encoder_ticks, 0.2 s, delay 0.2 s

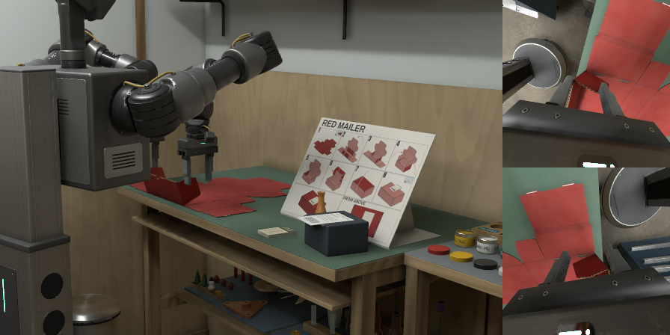R joints 109 6 -108 112 -68 12 116, 438 -45 92, 1 0 -100, -98 17 -1, 64. L joints 114 30 -119 113 -67 12 69, 490 226 93, 0 0 -100, 98 -20 0, 51. Torso joints 711. Base. Camera -1099 -1497 530, 76 62 -19, 63 -77 0
3294,2118,821,3327,1271,2180,3362,64,3344,2389,692,3339,1291,2189,2836,51,711,0,0,2048

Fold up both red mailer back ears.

3337,2130,718,3162,1326,2270,2689,50,3362,2296,601,3098,1345,2303,2197,51,710,0,0,2048
